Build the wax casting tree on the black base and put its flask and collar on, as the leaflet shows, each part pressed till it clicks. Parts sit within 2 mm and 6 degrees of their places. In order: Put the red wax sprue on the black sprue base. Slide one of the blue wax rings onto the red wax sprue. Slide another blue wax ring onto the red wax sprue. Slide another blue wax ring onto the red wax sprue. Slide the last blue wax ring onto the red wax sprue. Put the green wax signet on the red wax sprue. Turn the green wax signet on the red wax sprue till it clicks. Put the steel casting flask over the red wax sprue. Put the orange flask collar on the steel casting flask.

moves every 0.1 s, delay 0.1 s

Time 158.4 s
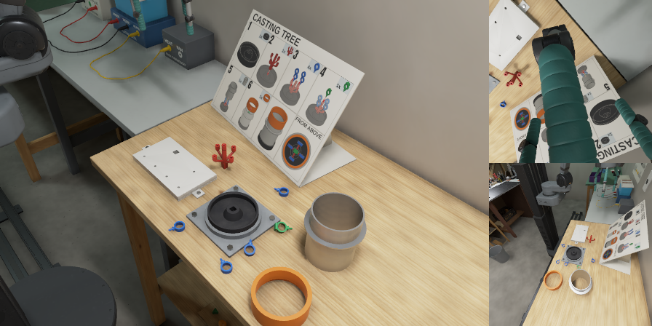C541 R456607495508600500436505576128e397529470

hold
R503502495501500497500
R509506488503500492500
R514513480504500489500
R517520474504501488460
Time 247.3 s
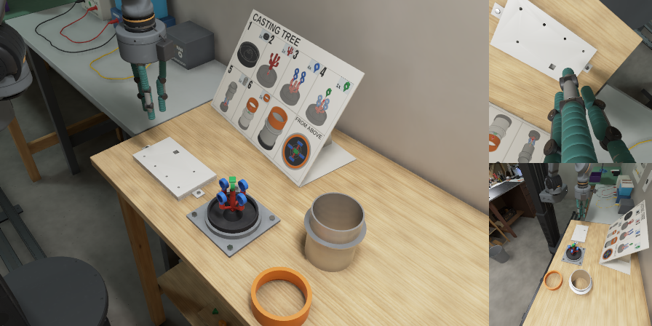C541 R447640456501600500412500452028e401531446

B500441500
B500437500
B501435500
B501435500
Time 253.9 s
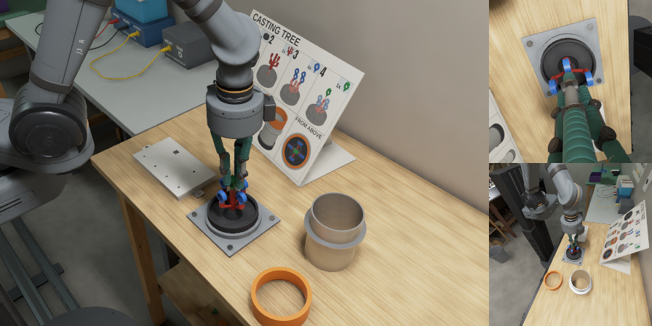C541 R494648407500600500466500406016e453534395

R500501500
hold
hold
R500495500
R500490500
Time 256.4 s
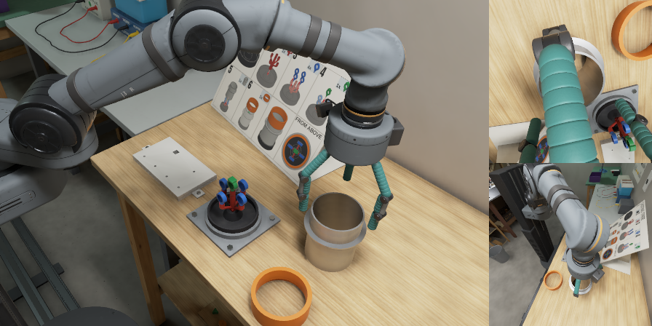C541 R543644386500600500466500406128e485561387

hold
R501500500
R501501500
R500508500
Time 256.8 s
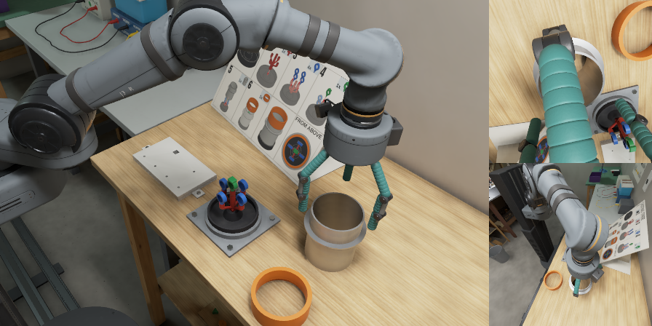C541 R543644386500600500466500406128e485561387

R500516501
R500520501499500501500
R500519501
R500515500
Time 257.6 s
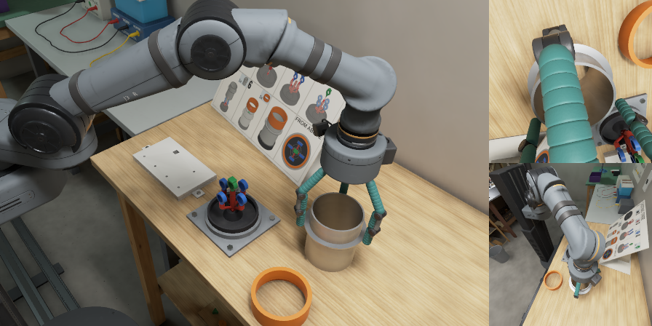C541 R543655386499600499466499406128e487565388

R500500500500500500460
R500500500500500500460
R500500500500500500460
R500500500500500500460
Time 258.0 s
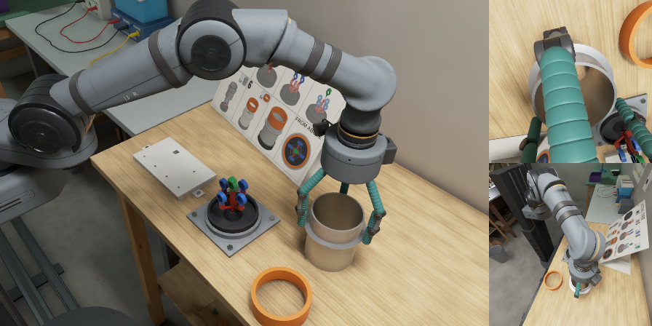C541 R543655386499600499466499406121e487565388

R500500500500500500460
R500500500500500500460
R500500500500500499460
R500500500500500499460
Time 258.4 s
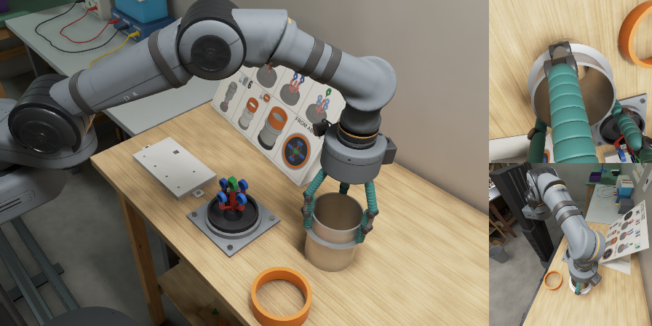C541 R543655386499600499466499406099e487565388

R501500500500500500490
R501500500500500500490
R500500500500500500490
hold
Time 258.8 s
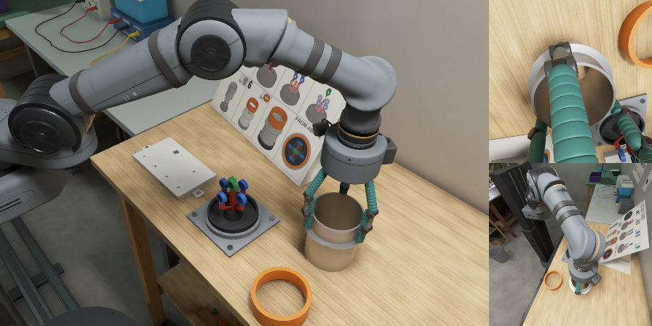C541 R543655386500600499466499406098e487565388

hold
hold
hold
R497490502
R493478504
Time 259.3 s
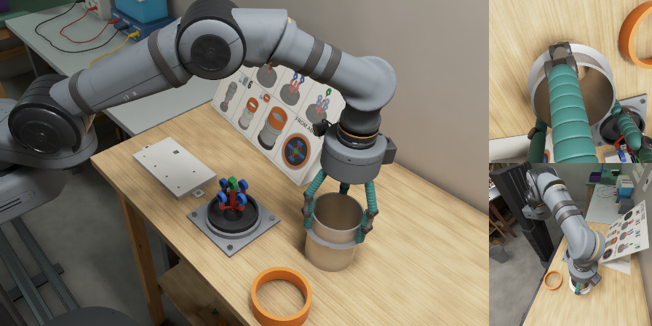C541 R543655386500600499466499406098e487565388

R484465508
R473456511
R465454515e466461502
R461458517e464464503
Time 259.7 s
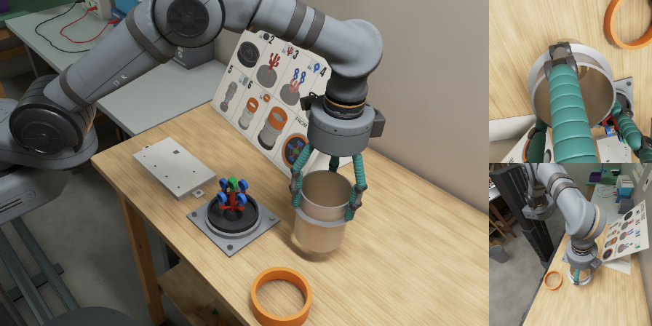C541 R537643389500600499466499406098e480554389

R459462517
R457464519
R455467520
R454470520
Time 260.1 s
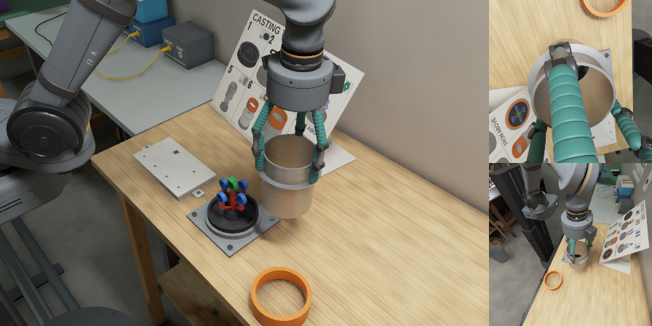C541 R519627397500600499466499406098e463539391

R453475520
R455482521
R464495516500500502500
R476505510
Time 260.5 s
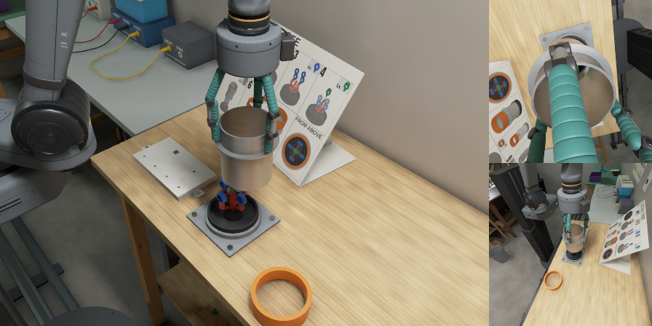C541 R498617406500600499466499406098e444530393

R489507505
R497502502
hold
hold
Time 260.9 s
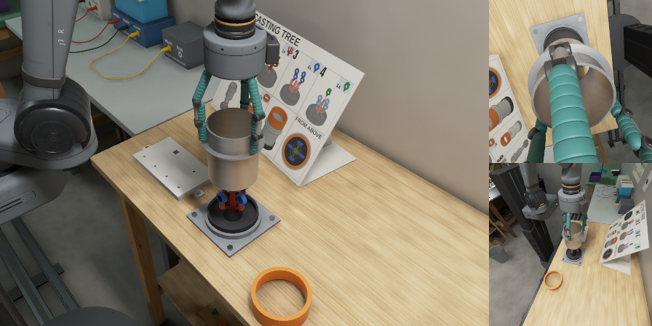C541 R493620408499600499466499406098e441529393

hold
hold
R499514500
R499531500
R499538499
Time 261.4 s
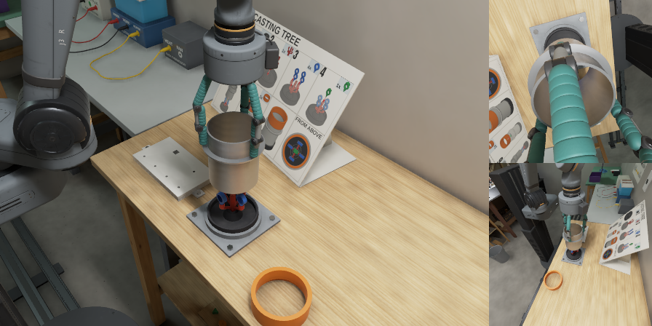C541 R493625408499600499466499406098e441529393

R499536499
R498535499
R498532499
R498521500
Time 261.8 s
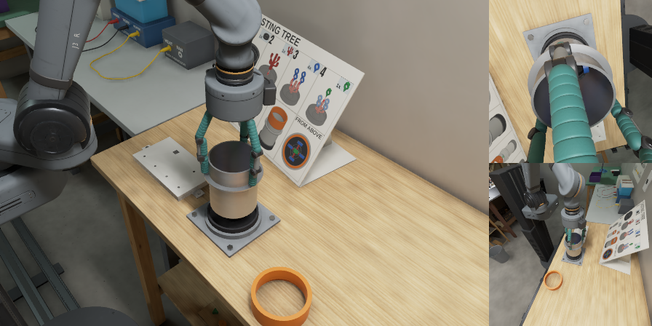C541 R493642408499600499466499406098e449531396

R499509500
R499502500
R499502500
R499505500
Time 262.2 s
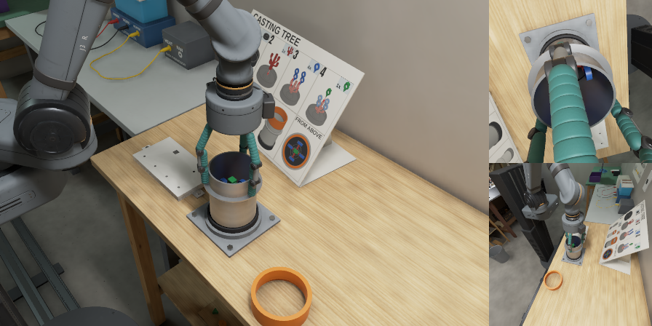C541 R493648408499600499467499406098e453533397

R499506500
hold
hold
hold
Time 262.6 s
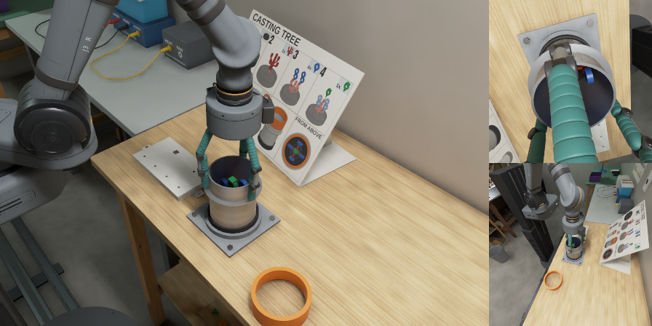C541 R493650408499600499467499406098e455534397

hold
R500502500
R499506500
R499509499
R500512500
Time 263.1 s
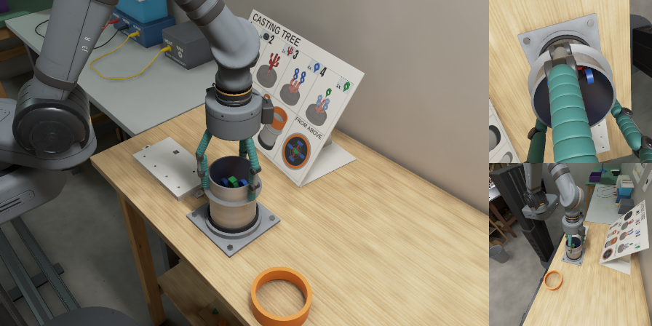C541 R493651408499600499467499406098e455534397

R500512500
R500509500
R500502500
R500495500
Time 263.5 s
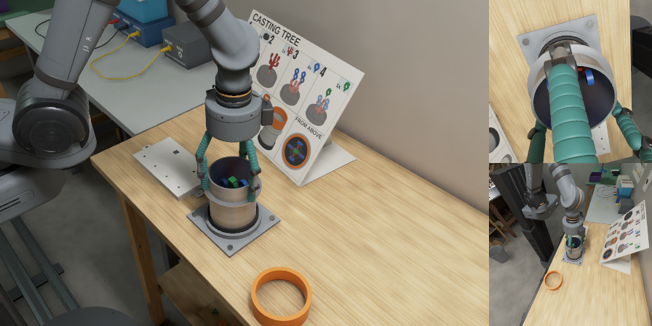C541 R493652408499600499466498406098e456535398

R500492500
R500490500
hold
R499495500
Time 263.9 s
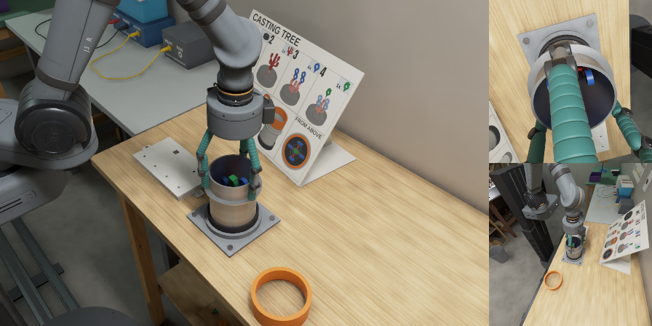C541 R493650408498600499467499406098e455534397

hold
hold
hold
R499503500500501499530
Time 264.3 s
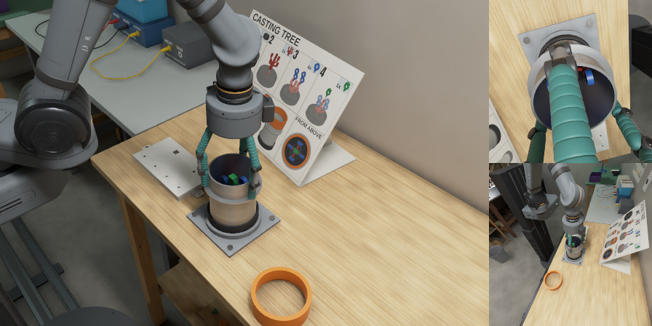C541 R493650408499600499467499406098e454534397

R500506500
R500503500
hold
hold
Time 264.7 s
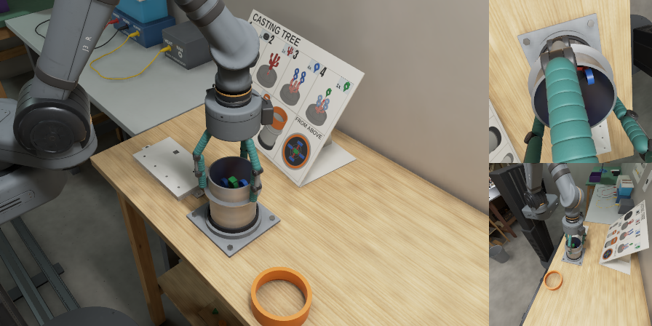C541 R493651408500600499466499406113e455534398

hold
hold
hold
R500491500
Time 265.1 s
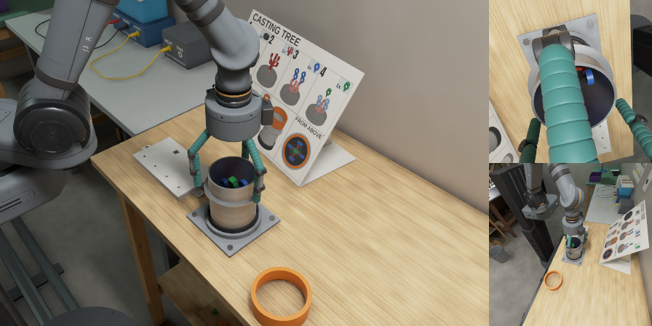C541 R493651408499600499466499406128e455534398

R500481500e488495493
R500475500
R500475499
R503477495500499498500
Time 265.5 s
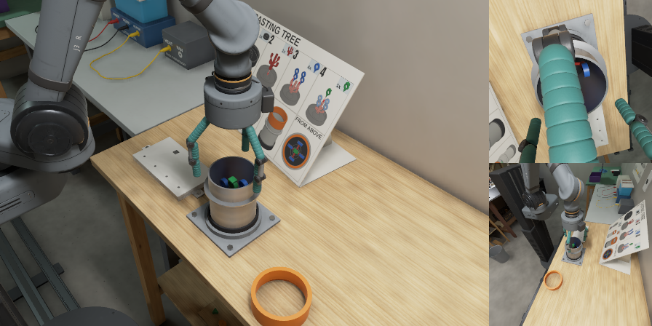C541 R493643408500600499466499406128e451532395

R507482488499499494500
R513490473499500488500
R519499460498500484500
R521508453498500485500
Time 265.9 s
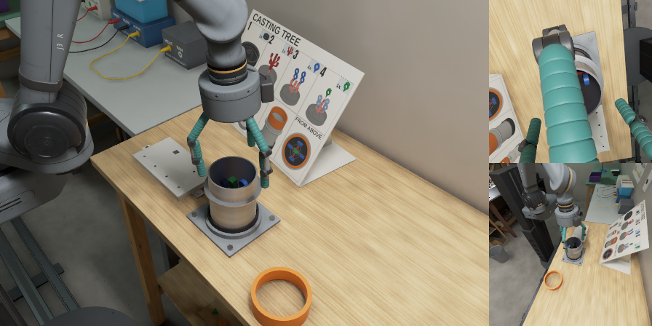C541 R498637400513599498467503406128e443529391

R522514452499500489500
R521519453
R520523453500501500500
R519527455500501505500
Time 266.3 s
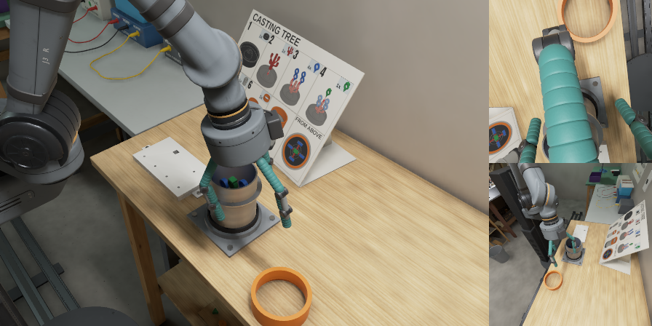C541 R507643379525597497467506406128e445530381

R517529457501500510500
R515532461502500513500
R512534466502500514500
R508531477501500510500
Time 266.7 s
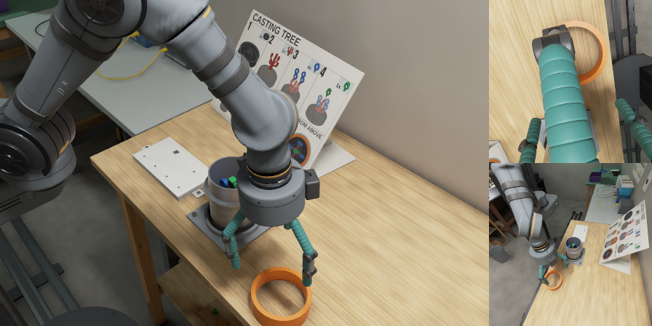C541 R514656361508600499466502406128e462542370

R505525487500500506500
R502515495
R501506499
hold
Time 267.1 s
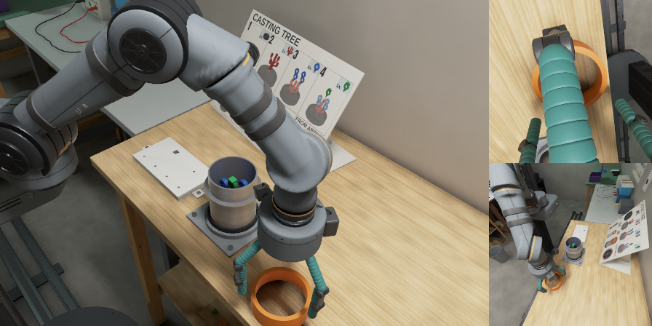C541 R516665356499600500466500406128e473553365

R500499501500500500500
hold
R500500500
R500503499
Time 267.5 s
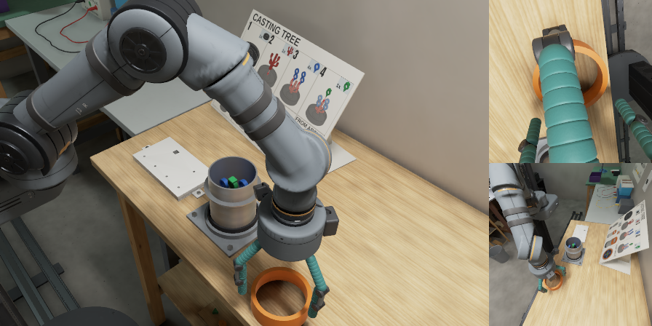C541 R516666356500600500466500406128e473553365

R500514499
R500525499
R500523500
R500513500500500499500
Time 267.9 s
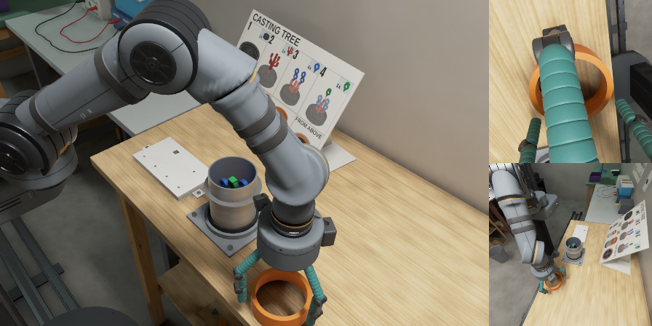C541 R516671356499600500466500406128e476556364

R500505500
hold
hold
R500500500500500500460
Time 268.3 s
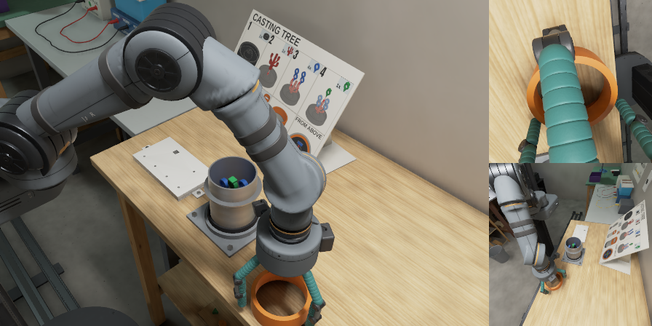C541 R516675356500600500466500406128e477558364

R500500500500500500460
R500499500500500500460
R500500500500500500460
R500500500500500500460
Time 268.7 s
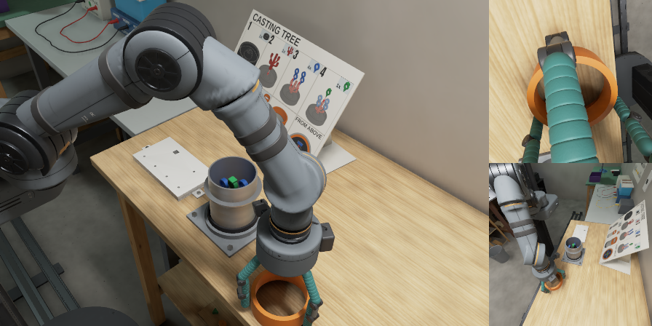C541 R516675356500600500466500406113e477558364

R500500500500500500460
R500500500500500500490
R500500500500500500490
R500500500500500500490
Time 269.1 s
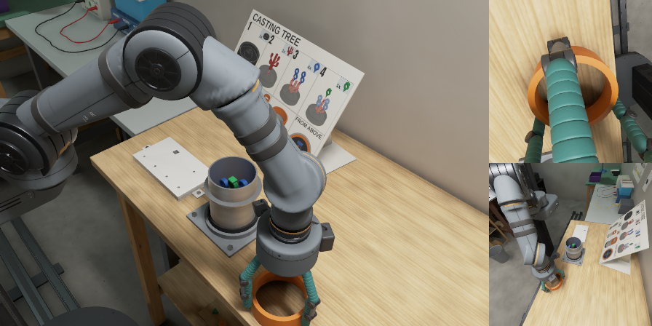C541 R516675356500600500466500406107e477558364

hold
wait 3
R499489501
R499475503
R497462509500503500500
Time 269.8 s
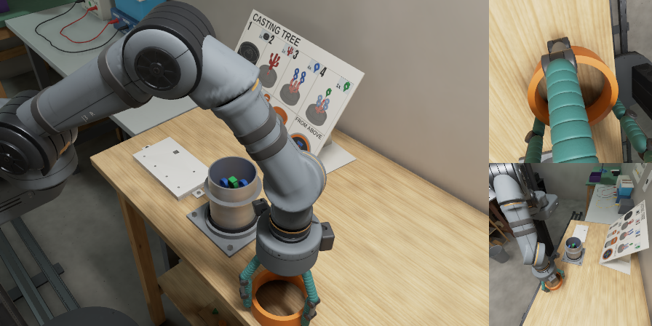C541 R516674356500600500466500406107e476557364

R494454515500506501500
R491452522500508501500
R488453528500509501500e473474518
R485456534500511501500
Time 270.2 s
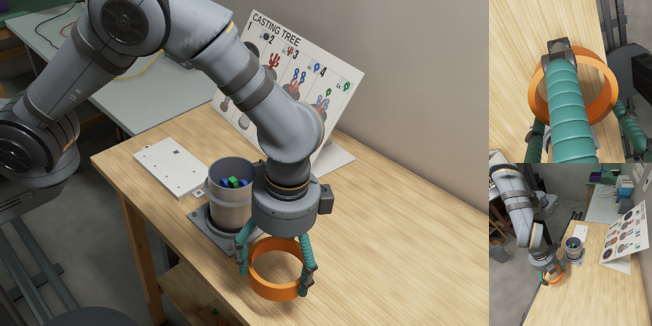C541 R514655362501600500459500409107e467545370

R483460537500512501500
R483464542500513502500
R481468545500514502500
R480474547500515501500
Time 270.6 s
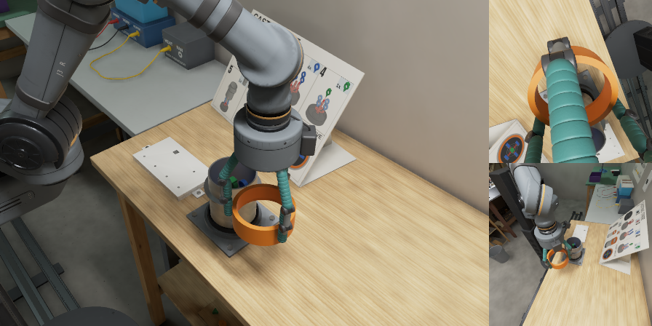C541 R506637378501600500443500418107e454535379

R479480549500515501500
R478491550500516501500
R480504547500515501500
R486516532501511501500
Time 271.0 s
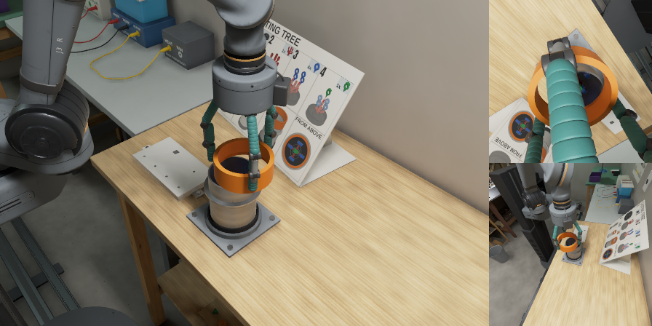C541 R497628398501600499426500433107e444530390

R492521517501506501500
R497515505
R500506501
R500501500
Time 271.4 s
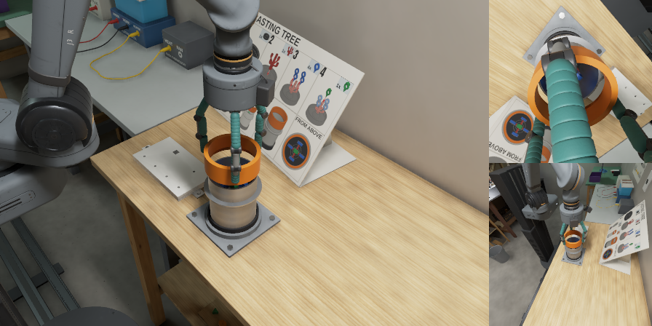C541 R493635408499600500419499441107e446530396

hold
hold
hold
R500504500
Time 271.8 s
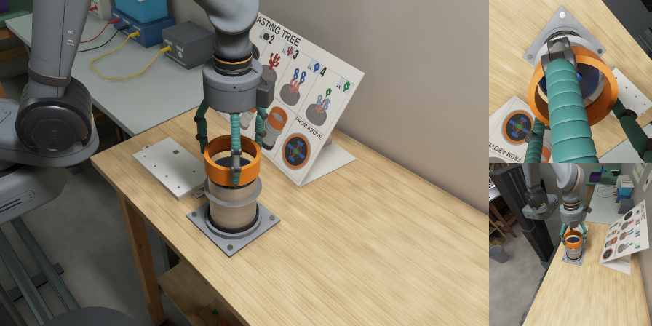C541 R493636408500600500419500441107e446530396

R500507500500500499500
R500507500
R500506500
R500505500
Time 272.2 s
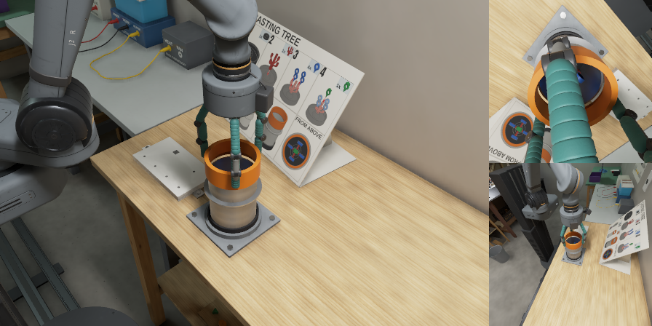C541 R493638408500600500419500441107e446530396

R500505500
R500506500
R500507500
hold
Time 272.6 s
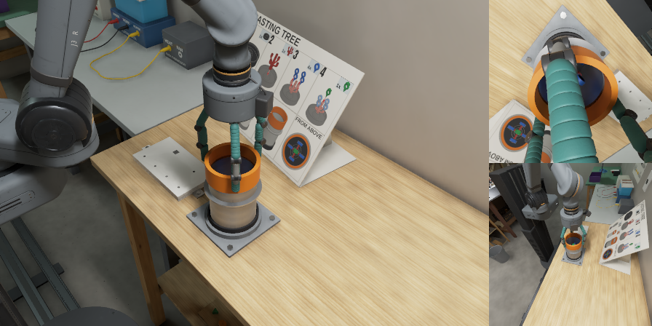C541 R493641408500600500419500441107e448531396

hold
hold
R500500500
R500501500
R500504500
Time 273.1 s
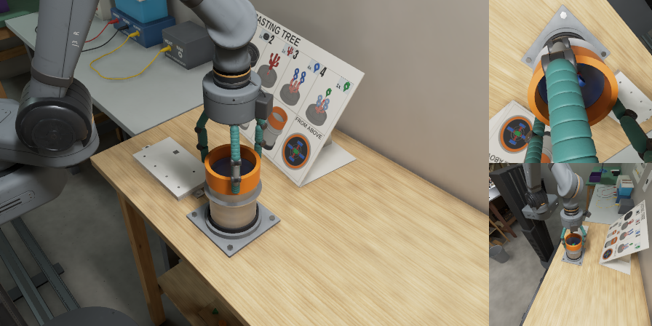C541 R493642408500600500419500441107e449531396

R500507500
R500511500
R500514500
R500514500
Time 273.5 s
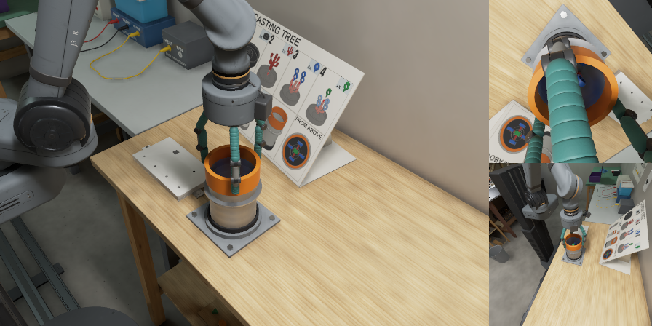C541 R493642408501600500419501441107e449531396

R500512500
R500504500
R500497500
R500493500e497499494
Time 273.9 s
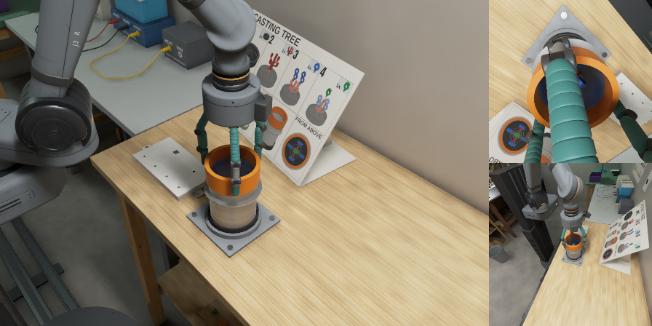C541 R493643408501600500419501441107e449532397

R500491500
R500491499
R499494500
hold
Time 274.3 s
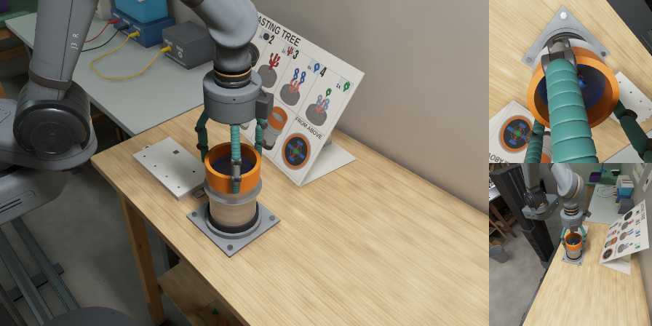C541 R493641408500600500419500441107e449531395

hold
hold
R499501500500500500521
R499504500
